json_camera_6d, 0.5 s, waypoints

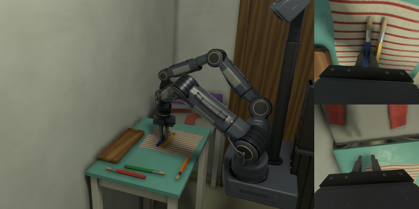R 45 36 1777, -1 93 36, 93 15 -35, 26. L 37 171 1589, -1 93 36, 93 14 -35, 16. Base. Camera 744, 1 -93 -36
{"right": {"position": [0.045, 0.036, 1.777], "rotation": [0.378, -0.328, 0.866, 0.926, 0.149, -0.347], "gripper": 0.026}, "left": {"position": [0.037, 0.171, 1.589], "rotation": [0.374, -0.328, 0.868, 0.928, 0.139, -0.347], "gripper": 0.016}, "base": [0.000, 0.000, 0.000]}

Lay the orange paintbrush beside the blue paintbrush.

{"right": {"position": [0.045, 0.036, 1.777], "rotation": [0.378, -0.329, 0.866, 0.926, 0.149, -0.347], "gripper": 0.026}, "left": {"position": [0.038, 0.151, 1.579], "rotation": [0.373, -0.328, 0.868, 0.928, 0.142, -0.345], "gripper": 0.031}, "base": [0.000, 0.000, 0.000]}
